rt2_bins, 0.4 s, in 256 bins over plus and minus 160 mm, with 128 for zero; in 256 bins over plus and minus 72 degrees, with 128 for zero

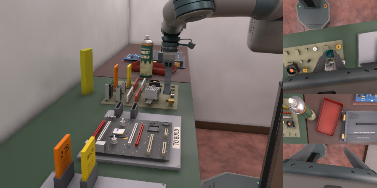R 474 -297 270, 0 0 -100, 0 -100 0, 128. L 445 267 59, 0 0 -100, -13 99 0, 31. Base. Camera 265 1342 411, 25 -91 -33, -96 -27 3

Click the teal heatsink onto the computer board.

0 128 128 128 128 128 128 0 125 207 128 128 128 128 255 128 128 128
